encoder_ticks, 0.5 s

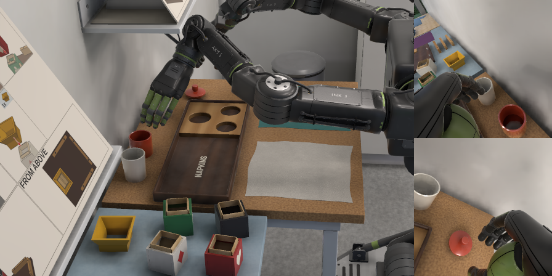R joints 97 38 -80 92 -118 90 -115, 585 -194 102, -1 0 -100, 97 -26 0, 42, tips 15 19 124, 21 75 125, 4 76 125, -12 76 122, -27 78 110. L joints 97 8 -79 57 43 -109 119, 660 129 125, 35 -3 -94, -23 -97 -6, 79, tips 15 0 124, 21 -94 125, 4 -94 125, -12 -95 122, -28 -94 107. Torso joints 229. Base. Camera 243 1558 937, 17 -84 -52, -98 -16 -6
3156,2483,1136,3089,707,3069,740,42,15,19,124,21,75,125,4,76,125,-12,76,122,-27,78,110,3150,2135,1148,2696,2539,808,3407,79,15,0,124,21,-94,125,4,-94,125,-12,-95,122,-28,-94,107,229,0,0,2048

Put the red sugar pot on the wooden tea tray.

3122,2443,1114,2997,673,3009,713,42,15,18,125,21,76,125,4,76,125,-12,76,122,-27,78,110,3139,2034,1136,2454,2508,936,3329,79,15,1,124,21,-94,125,4,-95,125,-12,-95,122,-28,-96,107,229,0,0,2048
